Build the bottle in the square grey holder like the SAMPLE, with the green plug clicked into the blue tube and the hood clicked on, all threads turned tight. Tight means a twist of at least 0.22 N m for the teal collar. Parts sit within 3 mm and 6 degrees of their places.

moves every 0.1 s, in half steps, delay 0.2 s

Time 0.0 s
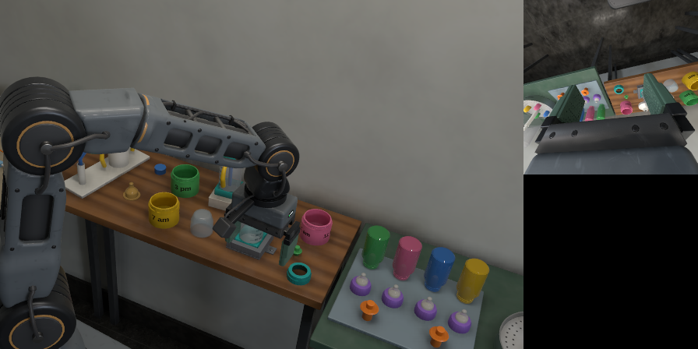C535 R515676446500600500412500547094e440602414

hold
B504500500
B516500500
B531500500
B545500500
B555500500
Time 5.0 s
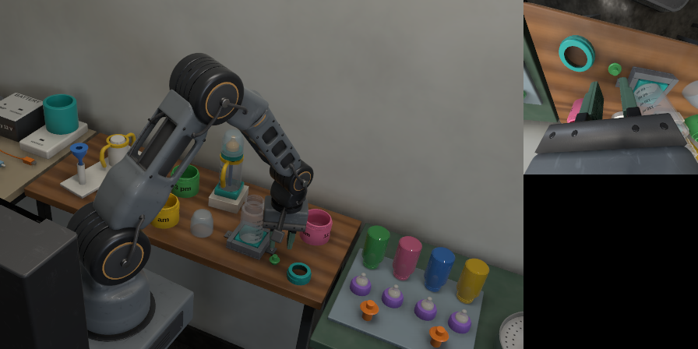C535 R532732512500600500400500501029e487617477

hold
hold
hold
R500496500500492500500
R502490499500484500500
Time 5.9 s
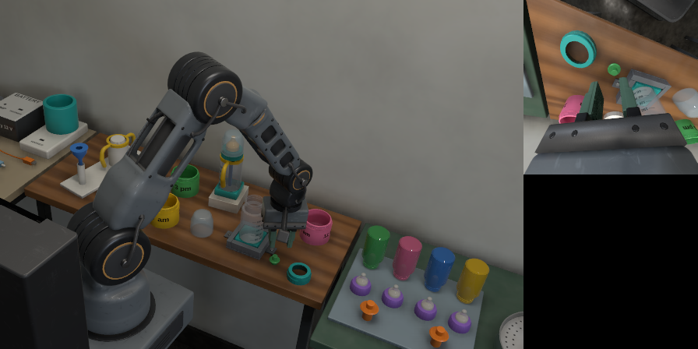C535 R532730512500600500401500487029e487617477

R499500493500466500500
R495508494500466500500
R495514497500466500500
R494516499500468500500
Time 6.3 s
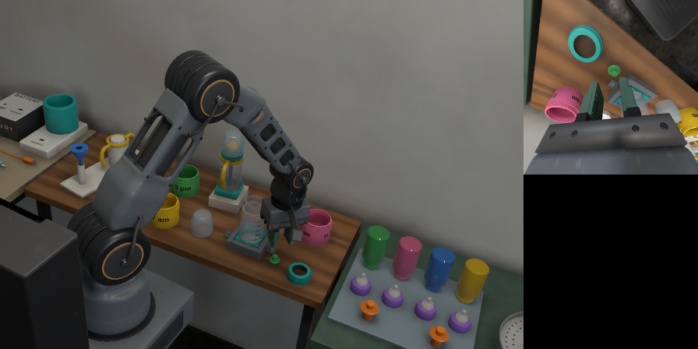C535 R531729510500600500409500458029e486616475

R494516499500474500500
R497512500500482500500
hold
R500502500
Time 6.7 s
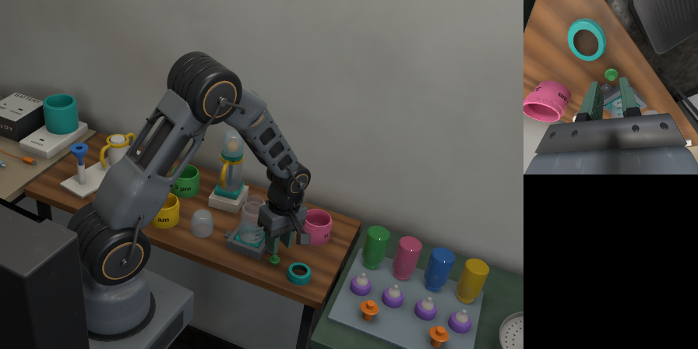C535 R530732510500600500418500443029e486616476

R500500500500500500500
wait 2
R500516500
R498532501
R498540501
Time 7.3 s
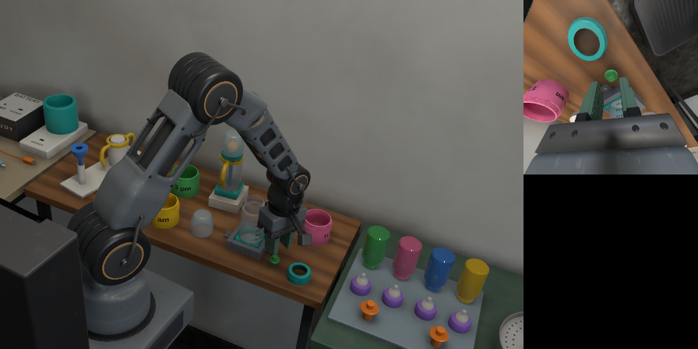C535 R530732510500600500419500441029e487617476

R500538500
R500530500
R500520500
R500510500
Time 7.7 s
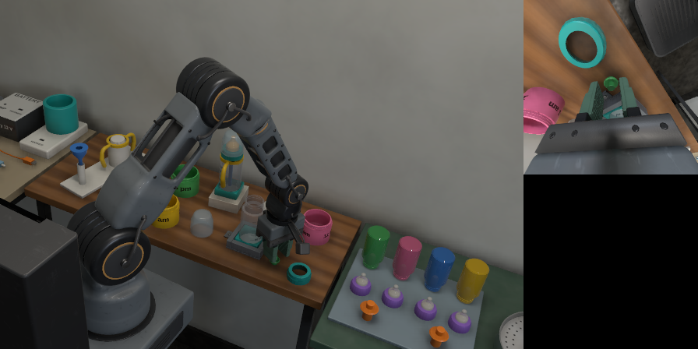C535 R530739510500600500419500441029e490620479

hold
hold
R500500500500500500480
hold
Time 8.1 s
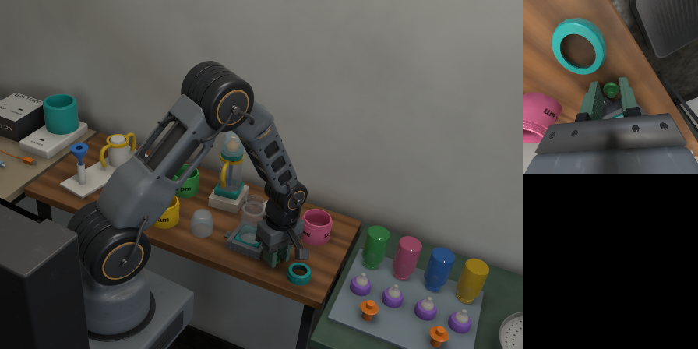C535 R530742510500600500419500441029e492622480

hold
hold
hold
hold
hold
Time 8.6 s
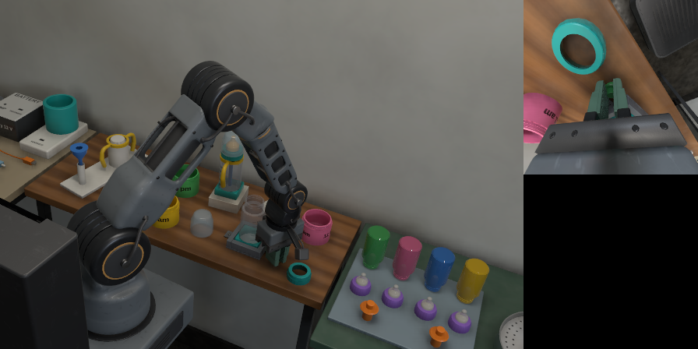C535 R530742510500600500419500441011e492622480

R500500500500500500497
R500500500500500500497
R500500500500500500497
R500500500500500500497
R500500500500500500497
R500500500500500500497
R500500500500500500497
R500500500500500500497
R500500500500500500497
R500498500500500500497
R500488500500500500497
R500474500500500500497
R499450498500502500504
R497428500500504500500
R494408502500508500500
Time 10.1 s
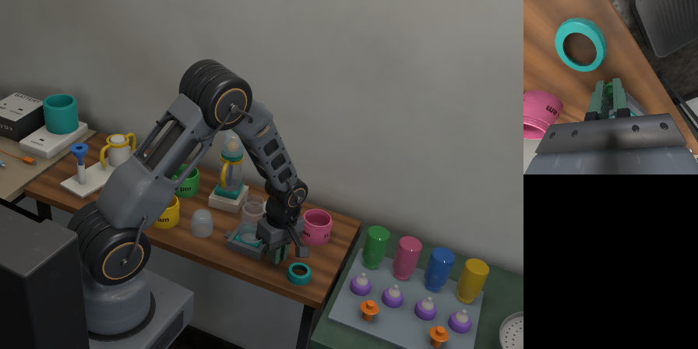C535 R530740510500600500419500441011e490621479

R489398506498512501500
R474400513498516501500
R458406518500518500500
R439422526500520500500
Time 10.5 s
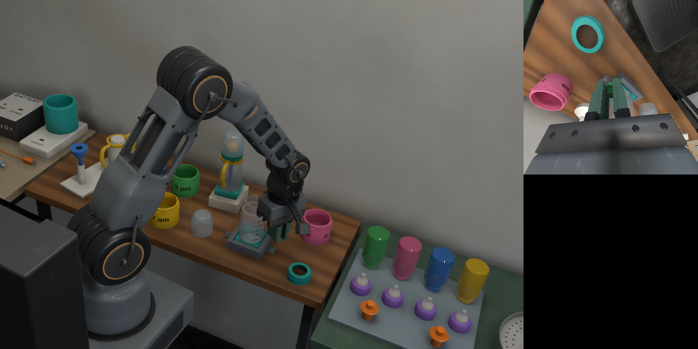C535 R529722510500600500416500446011e481612472

R425438535501522502500
R413460542500522503500
R406478545498520501500
R401492546498520501500
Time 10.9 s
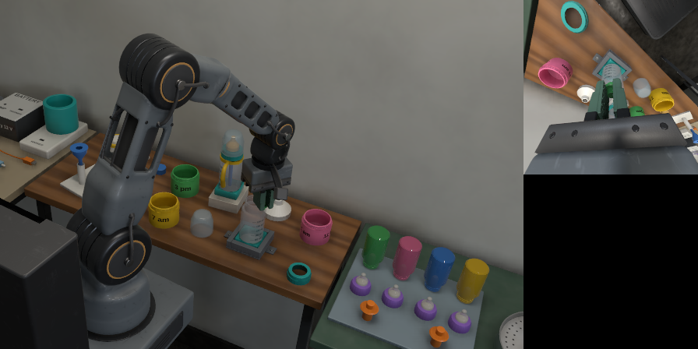C535 R517705516501600500409501459011e468606466

R400498548501522502500
R400502547501522502500
R400506547501522502500
R400506548501520502500
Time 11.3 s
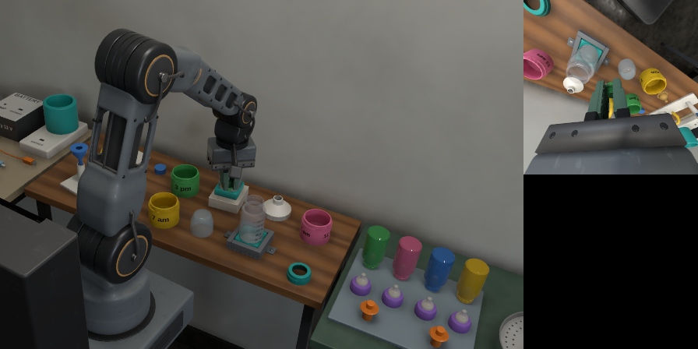C535 R495701526500600500403500475011e459604465

R398506549500520500500
R399504550500522500500
R399504550500522503500
R401504549500520503500
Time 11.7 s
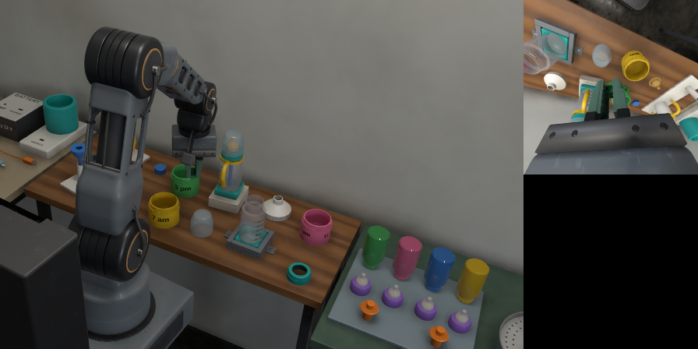C535 R473702536501600500401501490011e454604469

R399504550501520502500
R398504552501522502500
R399504550501522502500
R401506552500522500500
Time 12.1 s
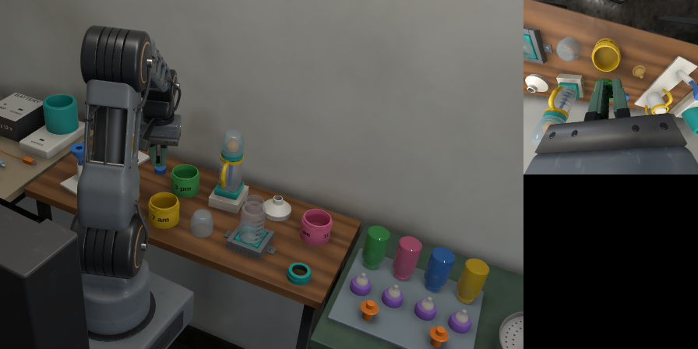C535 R453702546500600500400500505011e450606476

R401506552500522500500
R399506553501522502500
R399508550501520502500
R402510551501520502500
